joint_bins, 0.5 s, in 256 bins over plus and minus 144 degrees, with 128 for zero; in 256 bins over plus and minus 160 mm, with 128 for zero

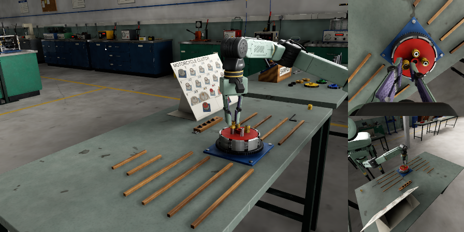R joints -24 112 -88 76 111 -97 132, 476 522 122, 0 0 -100, -50 -86 0, 18. Torso joints 607. Base. Camera -206 1265 468, 77 -55 -31, -59 -80 -4

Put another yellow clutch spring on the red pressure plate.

128 127 127 129 127 129 129 22 128 128 128 128
